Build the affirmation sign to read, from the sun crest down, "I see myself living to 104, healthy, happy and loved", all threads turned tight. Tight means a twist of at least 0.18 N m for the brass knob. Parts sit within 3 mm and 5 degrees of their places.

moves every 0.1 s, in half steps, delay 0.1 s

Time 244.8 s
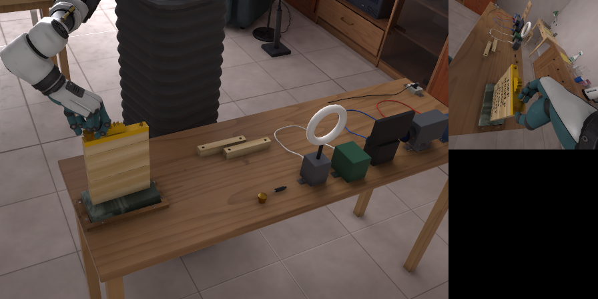C539 R435674472501600500600499505029t514525624i524569625m506569626r490540566l478539559e418625547

Rt501501500i500498500m500497500
R501496507t501504500i500495500m500494500
R500496509
R500496509500502500500t500504500i500495500m500494499
Rt500499500i500495500m500499499
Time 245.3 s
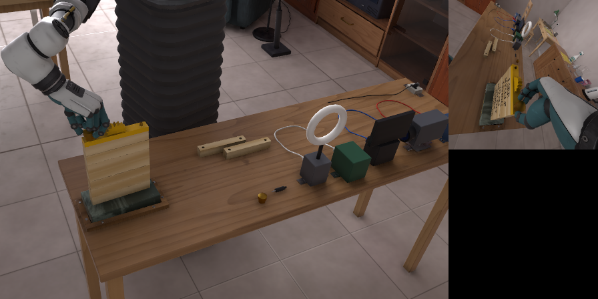C539 R435674473500600500600500505022t515527624i524565625m506564626r490540566l478539559e418626547

Ri500495500
R499494506500502500500t501510498i499496499m500495498
Rt502524493i498490496m500488495r500500497l501500498
R499496506500504500500t503529490i497487495m499485494
R499496506500506500500i497486495r500500497l501501497
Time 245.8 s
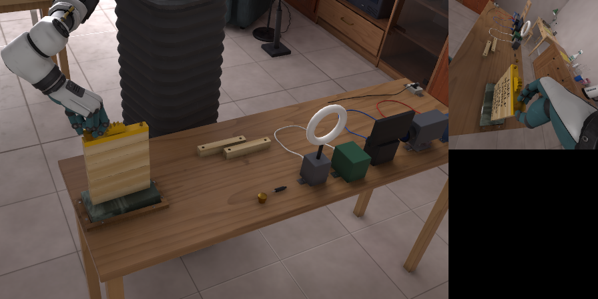C539 R435674473500600500600500503018t515530624i524562625m506563625r490540564l479539558e417626548

R499494506499508502500i497486495m499484494r500500497
R500494504499522502500t504529488i497484494m500483493r500500497l501500498
R498496504500540500500t505533486i497482493m500481491r500500497l500500498
R498496504498552499500t505537483i497481492m500479490r500500497l500500498
R498496504498556499500t506537482m499479489l500500498
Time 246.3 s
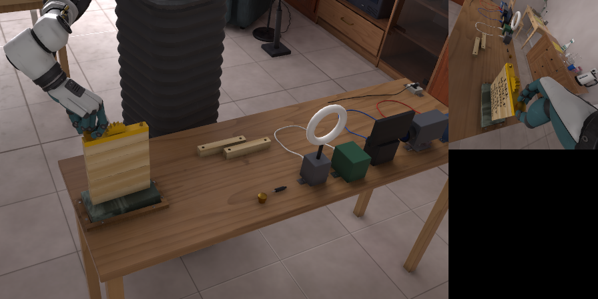C539 R435674473500600500599500484017t514530624i523561625m506563625r490540560l479540555e409629552

R498496504500558500500r500501498l500501498
R498494504500558500500r500501498l500501498
R499494502500556500500
R501494503498556499500t508535483i496479491m505482491r499501499l500501499
R501494503497558501500
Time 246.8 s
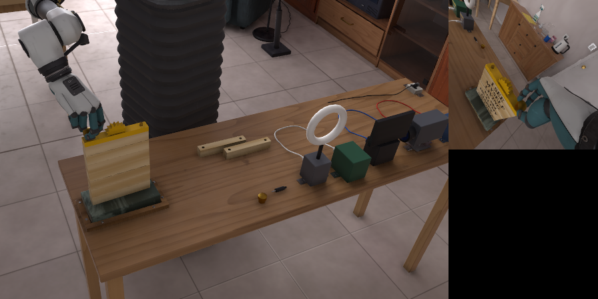C539 R435674473500600501580500440014t512532623i524562625m500560624r490541557l478541552e391627561

R501494503499558502500
R501494503500558500500m501479489r500502499l500500499
R500494504498558499500
R500494504500558500500
R502494505500558500500
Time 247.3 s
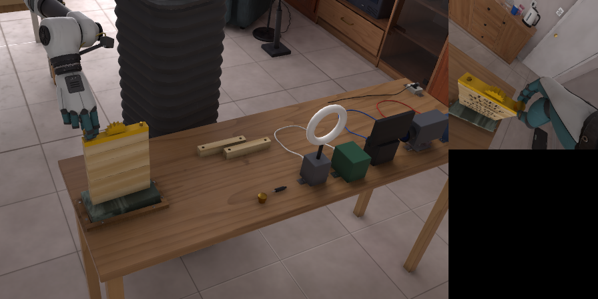C539 R435674473500600500539500408016t510531623i524562625m509563625r490543556l478542551e385625566

R502494505500558500500t511536483
R501494507500558500500
R501494507500558500500t513536483
R502494505500558500500
R502494505502556501500t515536483m495478489
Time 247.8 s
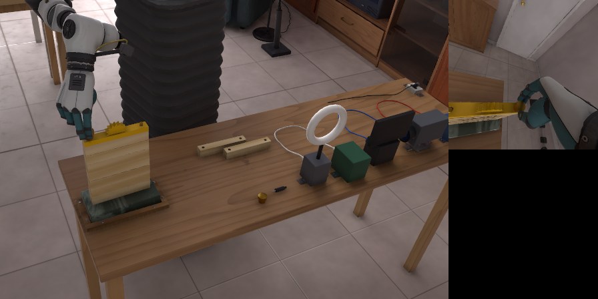C539 R435674473501600499491500400016t509531623i523562625m510562625r490543556l478542551e395640567

R503494504502558501500
R503494504501558503500t516537482m495478488
R503494504499556502500
R503494504499540502500
Rt517537482i498480492m497479489
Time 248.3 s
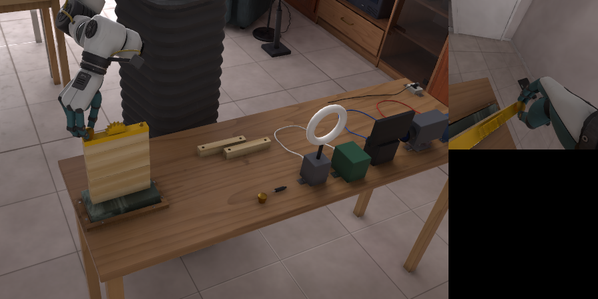C539 R435674473500600499451500413016t509531623i523562625m507562625r490543556l478542551e411650565

R503494504502506501500
Rt518538481m496478488
hold
R506494501500504500500
R504494500500512500500
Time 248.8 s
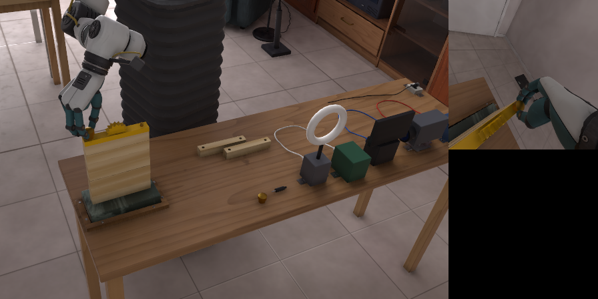C539 R435674473500600500447500415015t512531624i526561625m508561625r490543556l478542551e415651564

R504494500500522500500
R504494500500526500500t517538480i494480491m498481489
R504494500500524500500
Rt518538480i494479491m500485492
R503494499500506500500i495475490m504498500
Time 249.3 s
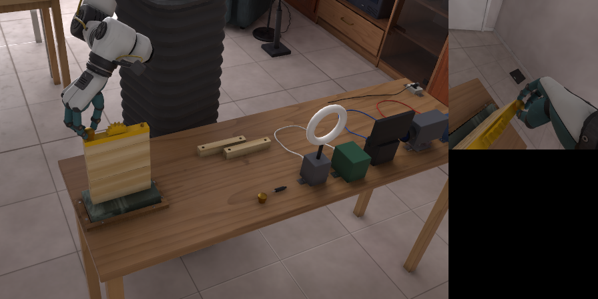C539 R435674473500600500434500425011t514532623i524564626m502552621r490543556l478542551e421652563

hold
R502496501t511536481i499472488m502497499
Rt502534483i504475490m500491495
Rt493521489i502492497m500491496
Rt492518491
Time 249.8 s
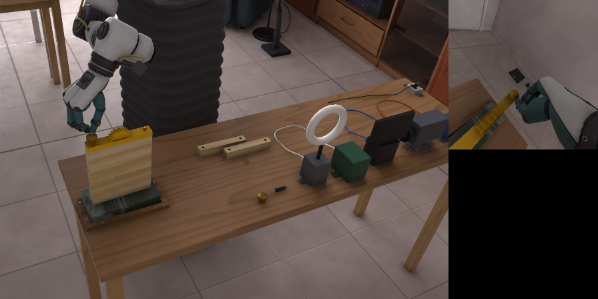C539 R436674474500600500433500426000t528550617i519548620m504546618r490543556l478542551e422652563

Rt493518491i501491497
Rt487484507i504506504m501509509r500497510l501497509
Ri504505504
Ri504502503
Ri502497500
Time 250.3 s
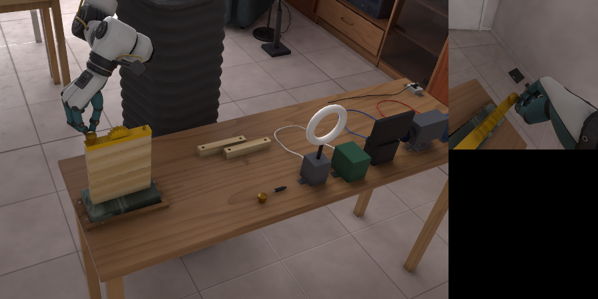C539 R435673473500600500433500426000t519538623i523553625m506549625r490540565l479538559e422652563

Rt499511497i500497498m500495497l500501500
Rt500509498i500501499m500498498
Rt500498500i501510501m500509500
Rt499485501i502517501m501518501
Rt499482501i501517501m500520501
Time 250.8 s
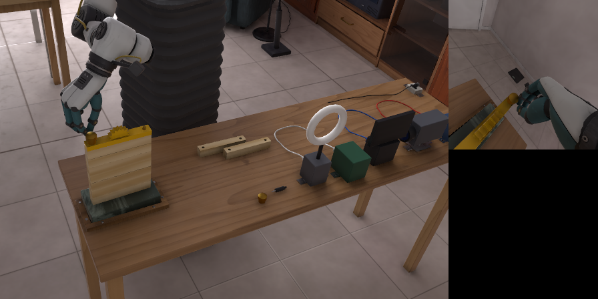C539 R435674473500600500432500426006t515535623i523557624m506557625r490540566l478539559e422652563

Ri501518501m500514501
Ri500515501
Ri500509500
Ri499500500m500501500
Ri500496500
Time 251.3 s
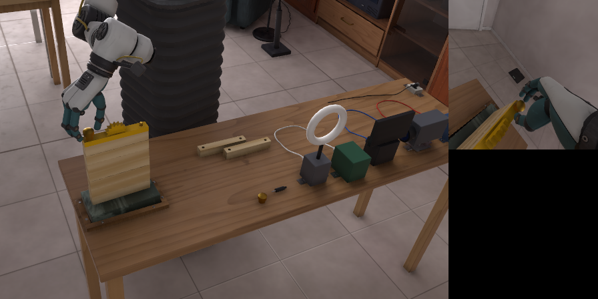C539 R435674473500600500433500426036t515522624i524577625m506571626r490540566l478539559e422652563

Ri500495500
hold
hold
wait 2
R501496503500498500500
R501496503500494500500
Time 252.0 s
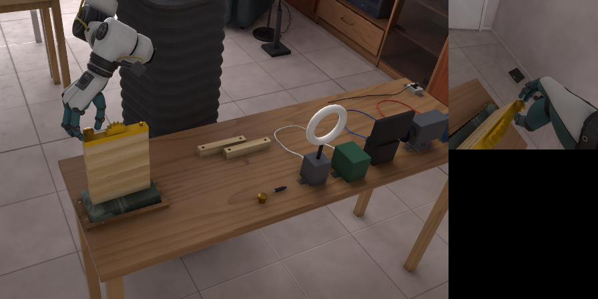C539 R435674473500600500433500426034t515522624i524572625m506571625r490540566l478539559e422652563

R499496502500484500500
R499496502500452500500
R499496502500418500500
R500494504500396500500
R502494505498390499500
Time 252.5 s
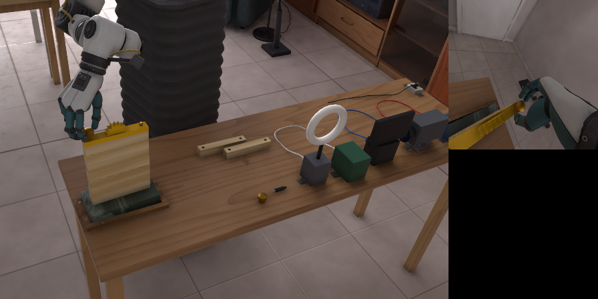C539 R435674473499600500467500406034t515522624i524572625m506571625r490540566l479539559e410649565

R503494506499396497500
R504494505501402498500
R505494503501412498500
R504494500499422497500
R501496498499428497500
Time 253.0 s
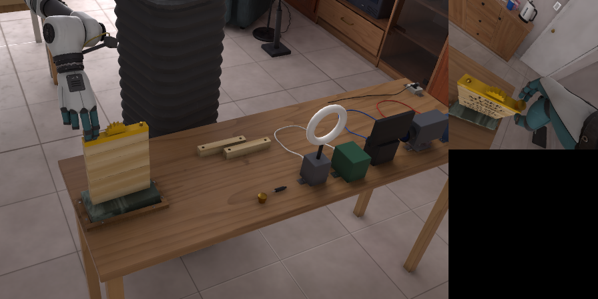C539 R435674474499600501548501412034t515522624i524572625m506571625r490540566l479539559e385625566

R500496500500428500500
R499496502500426500500
R501496503500424500500
R504496505498438499500
R506498505500466500500
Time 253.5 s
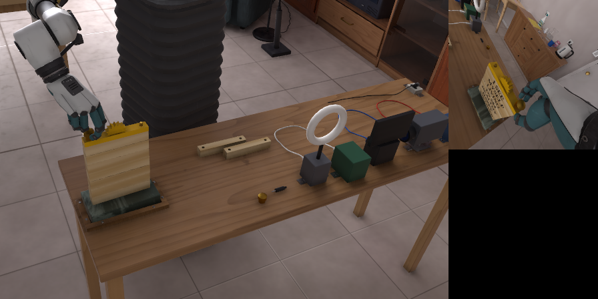C539 R435674473500600500590500456034t515522624i524572625m506571625r490540566l479539559e393628560

hold
hold
hold
Rt500503501i500496500m500495500
R503496504
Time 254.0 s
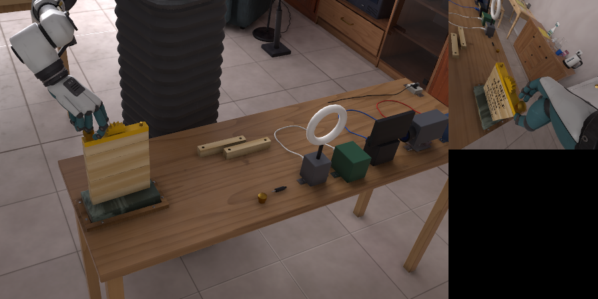C539 R435674473500600500594500465034t515522624i524572625m506571625r490540566l479539559e398630558

Rt500504500i500496500m500495500
Rt500505500i500495500m500494500
R501496503498502499500t500506500m500495500
Ri500495500m500499500
R500496504500502500500t500500499i500495500
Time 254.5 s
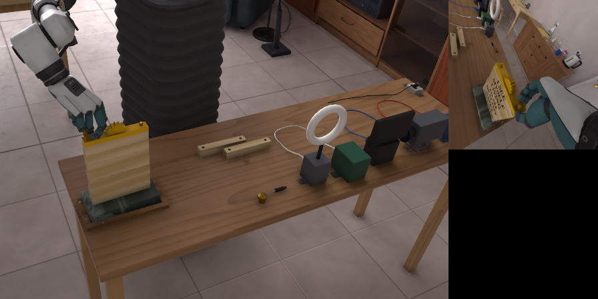C539 R436674473500600500593500464022t515527625i524564625m506564626r490540566l479539559e398629558

R500496504500504500500t500499499i500495500
R501496503500506500500t500509498i500497499m500494498
R500496504500510500500t502525493i498492497m499488495r500500498l500500498
R500496504500520500500t503532488i498487494m499484493r500500497l501500497
R500496504500530500500t503530489
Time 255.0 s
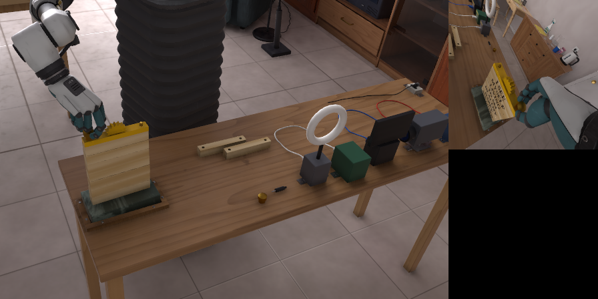C539 R436674473500600500591500459018t514530624i524561625m506564626r490540565l478539558e396629559

R501496503499534502500t505531488i498486495m500484493r500500497l501501498
R501496503499536502500t506534485i497485494m499481491r500500497l501500498
R502496501500538500500t508537483i496484494m499479490l500500498
R500496500500538500500t510539481i496484493m498478489r500500497l500500498
R500496500498536499500l500500498
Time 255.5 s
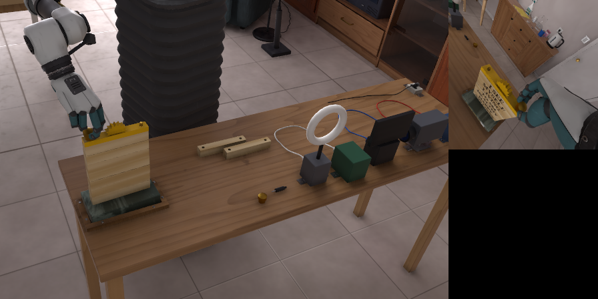C539 R436674474500600500575500434016t510531624i524559624m508565626r490540561l479540555e389625563

R498496499498534499500t513539481m497477489r500501497l500501498
R498496499500524500500
Rt516539481l500501498
hold
Ri497484493m505480490r500501499l500501499
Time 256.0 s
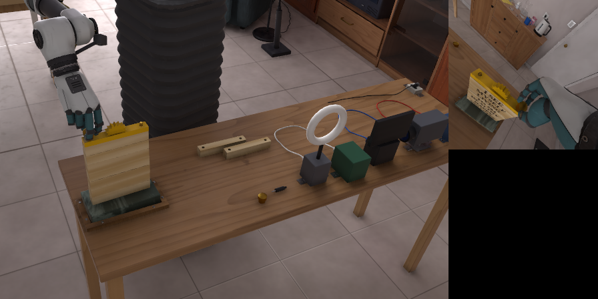C539 R436674474501600501561500421014t508532624i523559624m500563625r490541557l478541551e385623565

hold
Rt508521493i499491497m503489495
Rt499500500i500499500m498498500r500499501l500499500
Rt499498500i499502500m497501500
Rt499496500i499504500m498503500
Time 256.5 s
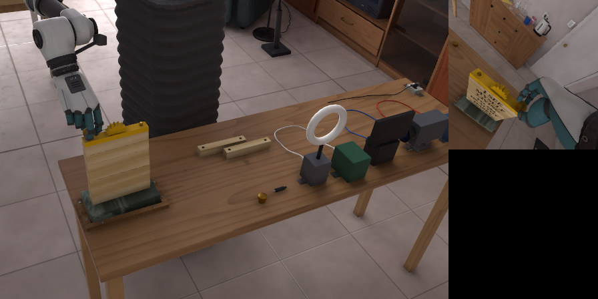C539 R436674474501600500561500421018t508529624i524561625m501564626r490541557l478541551e385623565

Rt502490500i499510500m499510499r500500502l500500501
Rt505490500i500512500m502509500r500500504l501499505
R501496503t505494500i500509500m504505500r500499504
Rt504499500i500503500m504500500r500500506l500499503
Rm504499499l500500502
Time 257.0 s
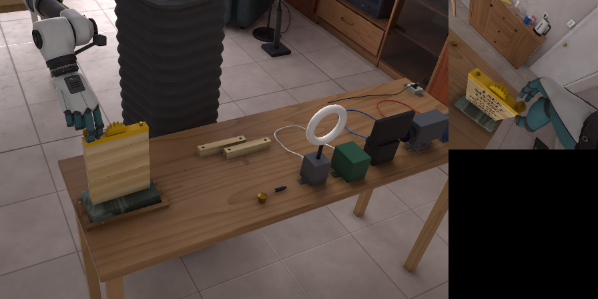C539 R436674473500600500561500421038t513520624i524573625m503573626r491540561l479540556e385623565

Rm502499500l500500502
Rt501501500r500500502
Rm501500500l500500502
hold
Rt501504501i500497501m500495500l501500502
R499496502t500504500m500495500
R500496500t500504500i500496500m500495500
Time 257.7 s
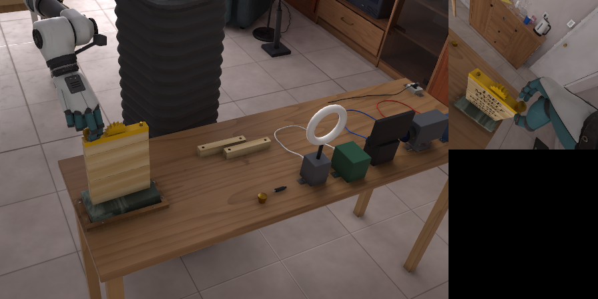C539 R436674473500600500561500421035t515522624i524572625m506571625r491540566l478539559e385623565

Rt500505500i500494500m500495500
R502496501500502500500i500494500m500495500
Rt500504500i500495500m500495500
Rt500499500i500494500m500499500
R501498503499502502500i500494500
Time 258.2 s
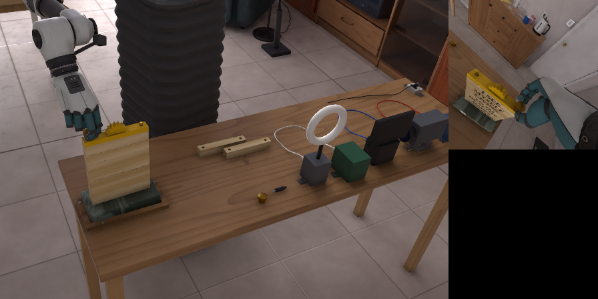C539 R435673473500600500560500420022t515527625i524564626m506564626r491540566l479540560e386624564

R500498504499504502500t501508498i500496499m500496498
R500498504500506500500t502524493i498491496m499489495r499500497l500500498
R500498504500510500500t503533487i497486494m499484493
R501496503498520499500t503529489i497486495m499486494r500500497l500500497
R501496503498530499500i498486495m500486494r500500497
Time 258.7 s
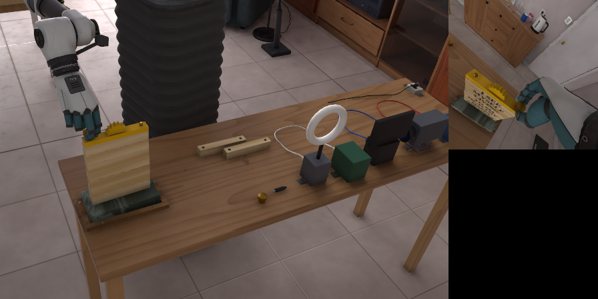C539 R436674473500600500557500418018t514530624i524562625m506563625r490540564l479540558e385624565

R502496501500534500500t506531487i498484494m500484493r500500497l501500498
R500496500500536500500t508535485i497483493m500481492r500500497l501501498
R500496500500538500500t509538482i496482492m499479490r500500497l501501498
R499496502499538502500l500500498
R499496502499538502500t511538482r500501497l500500498
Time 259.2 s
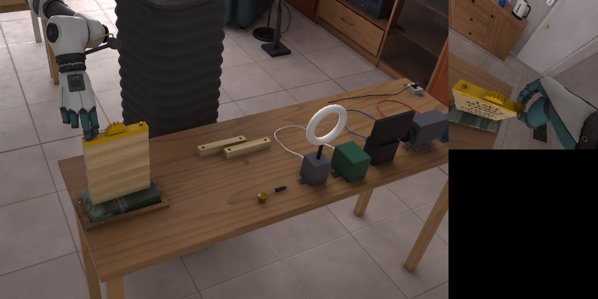C539 R436674473501600500528500404017t510530624i524560625m509564625r490540560l479540554e387630566

R499496502500534500500t513538481m496478489l500500498
R499496502500522500500
Rt517538482r500501499l500501498
Rt517537482m504481491
hold
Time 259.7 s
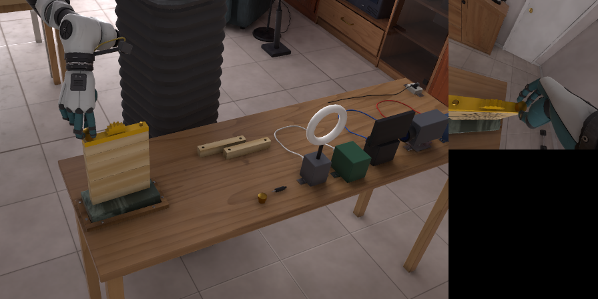C539 R436674473501600500510500401013t508532623i524560625m499560624r490541557l479541552e391635567

Ri496482492m505483491r499501499
Rt508520494i497490497m502491496r500501500
Rt499500500i499500500m498499500r500499500
Rt499498500i499502500m498501500r500499501
Rt499496500i499504500m498503500
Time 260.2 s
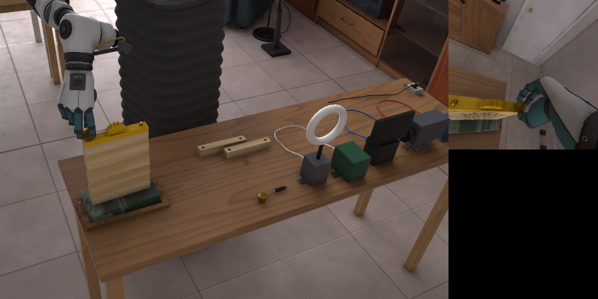C539 R436674473501600500510500401016t509530624i526561625m501562625r490541557l478541551e391635567

Rt502491500i500509500m499510500r500500502l500499501
Rt505491500i500510500m502510500r500498503l501497503
Rt505495500i499506500m503506500r500499506l500498505
Rt504499500m504501500r500500504
Rt502501501m503500500r500500503l500500503
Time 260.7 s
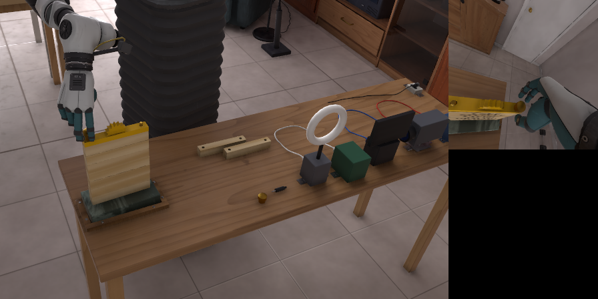C539 R436674473500600500510500400036t513521624i525572625m503572625r490540562l478539555e391635567

Rm503500500r500500502
Rr500500502l501500502
Rt501501500r500500502
Rr500500502l500500502
hold
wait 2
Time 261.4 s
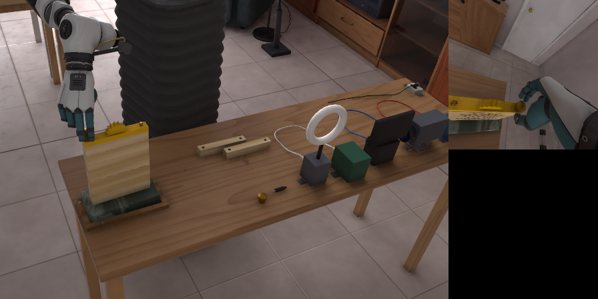C539 R436674473500600500510500400034t515522624i524571625m506571625r490540566l478539559e391635567

R502498501
hold
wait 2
R501482503t500496500i500504500m500504500
R503468504498500499500
R507448499491498500500
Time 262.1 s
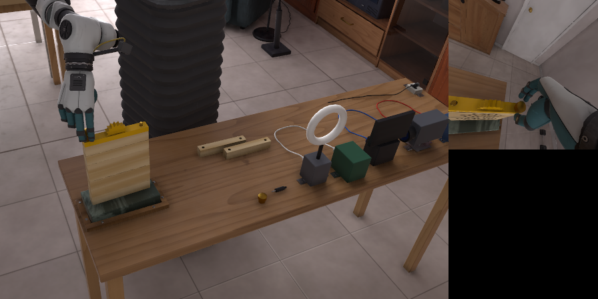C539 R436673473500600500510500400035t515522624i524572625m506572625r490540566l478539559e391635566

R513440496483496498500
R521450490474494498500
R527468487468492497500
R533486483465490493500
R539498477465488493500
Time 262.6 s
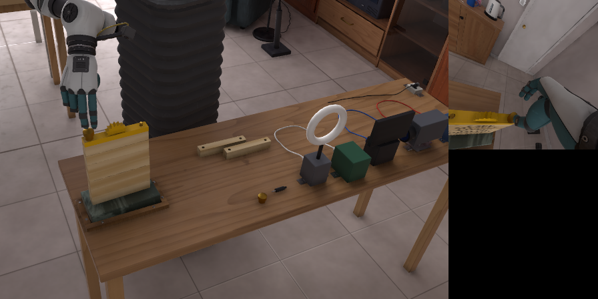C539 R440662469503598480514480403042t515519624i524575625m506575625r490540566l478539559e385628567

R551516466465488493500
R562530458467488494500
R568542456468488492500
R562544462470490493500
R545538474476492494500
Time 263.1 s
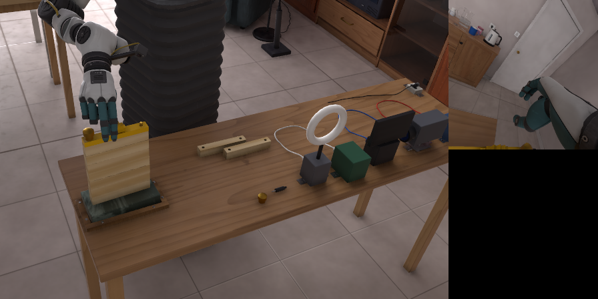C539 R452667460511590457521456413042t515519624i524575625m506575625r490540566l478539559e401649570

R528524485484496496500
R513510493492498498500
R504500500
hold
hold
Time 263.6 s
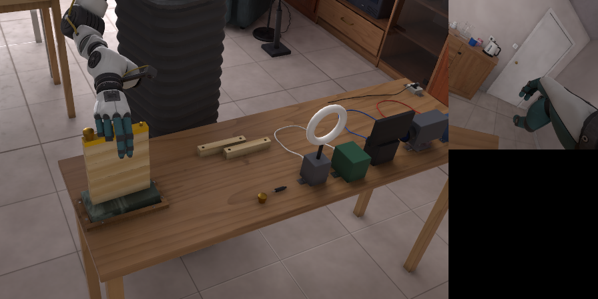C539 R459673455515583447523445420042t515519624i524575625m506575625r490540566l478539559e411657572

hold
B500500503
B500500513
B500500527
B500500540
B500500552
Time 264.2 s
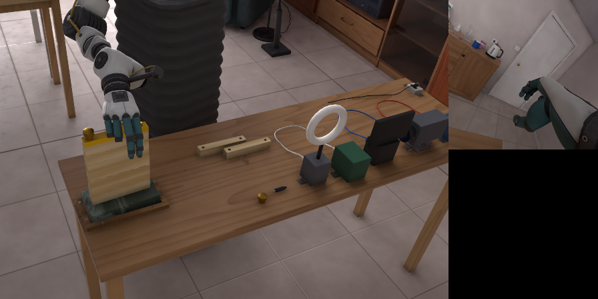C539 R467673455518583448526445421042t515519624i524575625m506575625r490540566l478539559e415657570

B500500561
B500500568
B500500572
B500500574
B500500571
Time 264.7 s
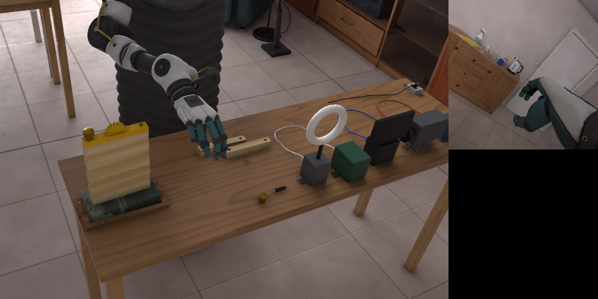C539 R514673460529583453544445429042t515519624i524575625m506575625r490540566l478539559e436657559

B500500566
B500500560
B500500549
B500500537
B500500524
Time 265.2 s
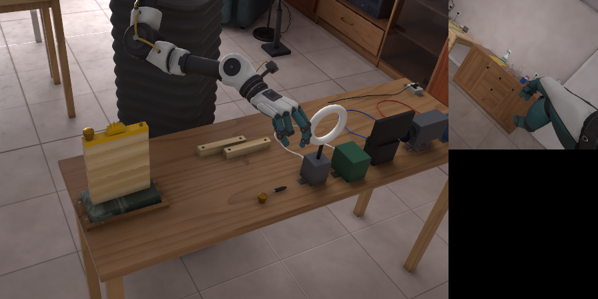C539 R560673476539583462560445442042t515519624i524575625m506575625r490540566l478539559e460657553

B500500511
hold
hold
R495508504503498504500 B500500500
R491524509505498507500
